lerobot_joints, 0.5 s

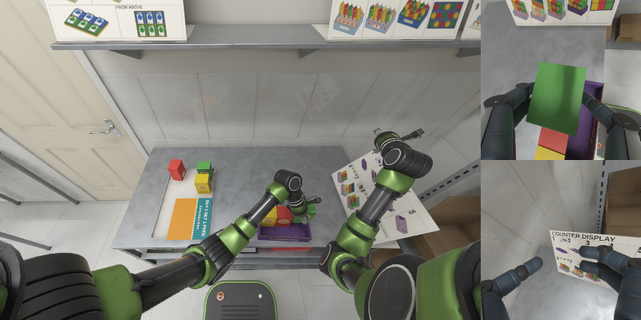R joints 35 17 124 18 -70 116, 566 -569 1266, 44 -67 -60, -90 -36 -26, 48, tips 0 -33 130, 12 32 131, -12 33 131. L joints -47 25 82 38 -103 48, 431 -279 1020, 24 -47 -85, -97 -8 -23, 54, tips 0 36 145, 12 -35 147, -12 -35 146. Torso joints 747. Base. Head 0 50. Camera 111 -3 1748, 64 0 -77, 0 -100 0
{"right_j1.pos": 34.7, "right_j2.pos": 16.9, "right_j3.pos": 124.1, "right_j4.pos": 18.0, "right_j5.pos": -69.8, "right_j6.pos": 115.7, "right_grip.pos": 38, "right_thumb_x.pos": 0.0, "right_thumb_y.pos": -33.0, "right_thumb_z.pos": 129.8, "right_index_x.pos": 11.5, "right_index_y.pos": 32.0, "right_index_z.pos": 130.7, "right_middle_x.pos": -11.5, "right_middle_y.pos": 32.6, "right_middle_z.pos": 130.7, "left_j1.pos": -46.9, "left_j2.pos": 24.8, "left_j3.pos": 81.8, "left_j4.pos": 38.1, "left_j5.pos": -103.1, "left_j6.pos": 48.1, "left_grip.pos": 43, "left_thumb_x.pos": 0.0, "left_thumb_y.pos": 35.9, "left_thumb_z.pos": 144.9, "left_index_x.pos": 11.5, "left_index_y.pos": -35.2, "left_index_z.pos": 146.6, "left_middle_x.pos": -11.5, "left_middle_y.pos": -35.1, "left_middle_z.pos": 146.4, "t1.pos": 747.4, "forward.pos": 0.0, "left.pos": 0.0, "turn_left.pos": 0.0, "pan.pos": 0.0, "tilt.pos": 50.4}

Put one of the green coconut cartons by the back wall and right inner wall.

{"right_j1.pos": 34.7, "right_j2.pos": 16.9, "right_j3.pos": 124.1, "right_j4.pos": 18.0, "right_j5.pos": -69.8, "right_j6.pos": 115.7, "right_grip.pos": 38, "right_thumb_x.pos": 0.0, "right_thumb_y.pos": -33.7, "right_thumb_z.pos": 129.4, "right_index_x.pos": 11.5, "right_index_y.pos": 32.0, "right_index_z.pos": 130.6, "right_middle_x.pos": -11.5, "right_middle_y.pos": 32.3, "right_middle_z.pos": 130.6, "left_j1.pos": -46.6, "left_j2.pos": 24.0, "left_j3.pos": 76.5, "left_j4.pos": 37.8, "left_j5.pos": -98.7, "left_j6.pos": 43.3, "left_grip.pos": 31, "left_thumb_x.pos": 0.0, "left_thumb_y.pos": 20.1, "left_thumb_z.pos": 141.9, "left_index_x.pos": 11.5, "left_index_y.pos": -22.7, "left_index_z.pos": 144.6, "left_middle_x.pos": -11.5, "left_middle_y.pos": -22.6, "left_middle_z.pos": 144.4, "t1.pos": 747.4, "forward.pos": 0.0, "left.pos": 0.0, "turn_left.pos": 0.0, "pan.pos": -0.1, "tilt.pos": 50.4}
